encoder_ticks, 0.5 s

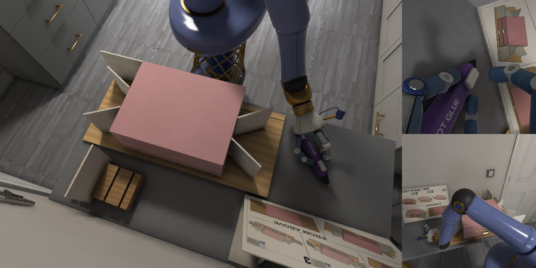R joints -52 62 12 103 -159 54 -133, 425 546 41, 65 64 -42, 76 -51 40, 39, tips 0 -22 148, 30 18 140, -20 16 145. Torso joints 577. Base. Camera 756 323 807, -32 -18 -93, -40 92 -4
1452,2754,2185,3222,235,2661,537,39,0,-22,148,30,18,140,-20,16,145,577,0,0,2048

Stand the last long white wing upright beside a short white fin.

1595,2575,2279,3366,225,2591,709,58,0,-33,147,38,22,146,-28,17,146,578,0,0,2048
